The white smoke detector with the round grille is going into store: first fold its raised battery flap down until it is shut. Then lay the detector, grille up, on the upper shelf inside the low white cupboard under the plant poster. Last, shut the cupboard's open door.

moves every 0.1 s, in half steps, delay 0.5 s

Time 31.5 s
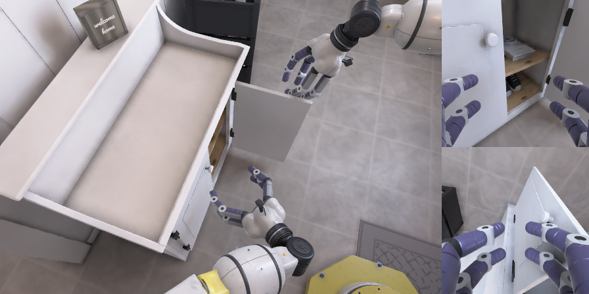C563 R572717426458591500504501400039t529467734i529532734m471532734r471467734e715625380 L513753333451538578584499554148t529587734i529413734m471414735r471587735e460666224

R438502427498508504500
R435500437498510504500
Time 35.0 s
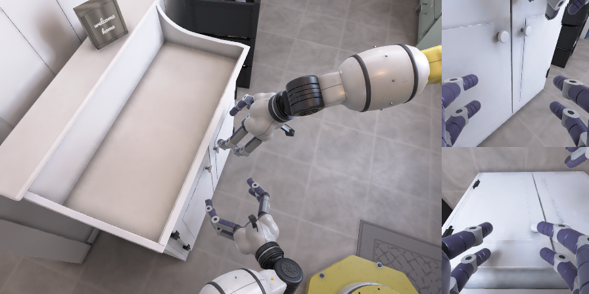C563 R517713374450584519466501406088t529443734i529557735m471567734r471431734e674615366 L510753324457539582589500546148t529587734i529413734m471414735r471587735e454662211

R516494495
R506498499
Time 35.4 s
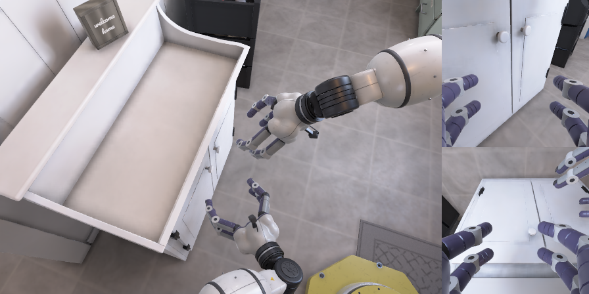C563 R530707370449584519466501406089t529442734i529557735m471559734r471441734e685609371 L510753324457539582589500546148t529587734i529413734m471414735r471587735e454662211

hold
hold
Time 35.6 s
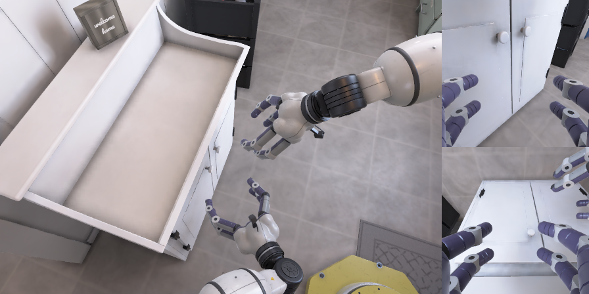C563 R532706369449584518467501406089t529442734i529557735m471558734r471441734e688607371 L510753324457539582589500546148t529587734i529413734m471414735r471587735e454662211

hold
hold
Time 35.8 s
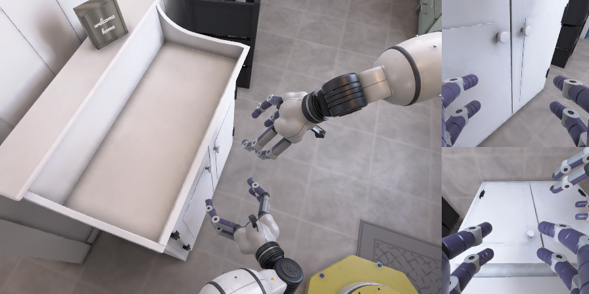C563 R533705369449584518467500406089t529442734i529557735m471558734r471441734e688607371 L510753324457539582589500546148t529587734i529413734m471414735r471587735e454662211

hold
hold
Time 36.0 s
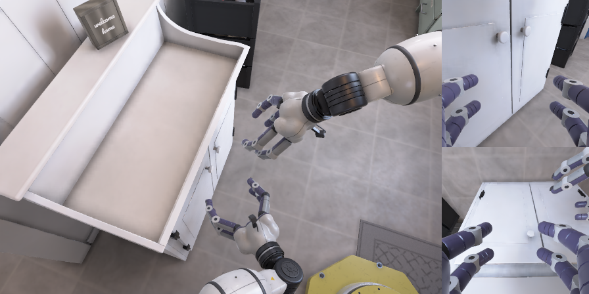C563 R533705369450585518467500406089t529442734i529557735m471558734r471441734e688607371 L510753324457539582589500546148t529587734i529413734m471414735r471587735e454662211

hold
hold
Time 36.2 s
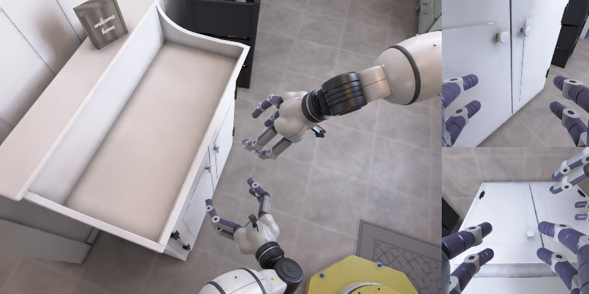C563 R533705369450585518467500406089t529442734i529557735m471558734r471441734e688607371 L510753324457539582589500546148t529587734i529413734m471414735r471587735e454662211

hold
hold
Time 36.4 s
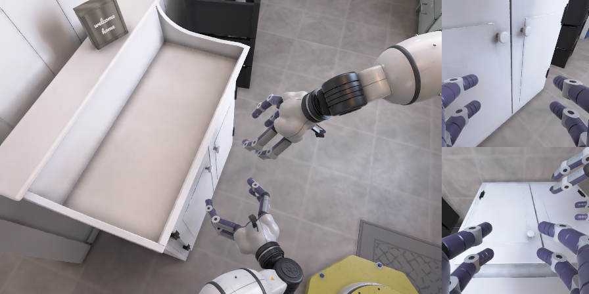C563 R533705369450585518467500406089t529442734i529557735m471558734r471441734e688607371 L510753324457539582589500546148t529587734i529413734m471414735r471587735e454662211

hold
hold
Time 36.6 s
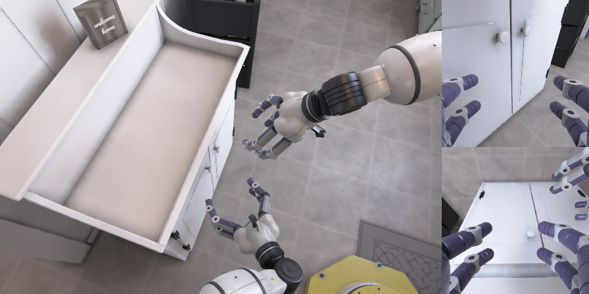C563 R533705369450585518467500406089t529442734i529557735m471558734r471441734e688607371 L510753324457539582589500546148t529587734i529413734m471414735r471587735e454662211

done
